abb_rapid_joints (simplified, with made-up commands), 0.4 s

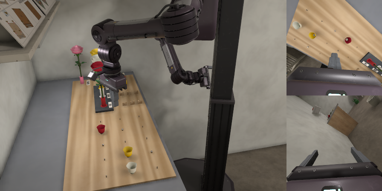R joints 37 14 -142 82 -79 14 -167, -102 -289 884, -82 -55 -18, -21 57 -79, 110. L joints 119 95 -131 120 -80 -8 -11, 324 405 1054, 0 -1 -100, 80 -60 0, 0. Torso joints 904. Base. Camera 13 1258 1552, 20 -86 -46, -98 -21 -4
T_ROB_R: MoveAbsJ [36.7,13.7,-141.6,81.7,-79.0,13.7,-166.8], v10, fine, tool0;
T_ROB_R: g_MoveTo 110.0;
T_ROB_L: MoveAbsJ [118.9,94.8,-131.2,120.5,-80.3,-7.9,-11.2], v10, fine, tool0;
T_ROB_L: g_MoveTo 0.0;
Set_torso [903.6];
Set_base [0.0,0.0,0.0];

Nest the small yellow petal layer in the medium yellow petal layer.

T_ROB_R: MoveAbsJ [37.0,13.9,-141.5,82.4,-79.1,13.6,-166.6], v10, fine, tool0;
T_ROB_L: MoveAbsJ [97.0,104.1,-119.0,113.5,-70.1,-10.2,-28.9], v300, fine, tool0;
Set_torso [901.1];
Set_base [-0.1,-0.1,0.0];
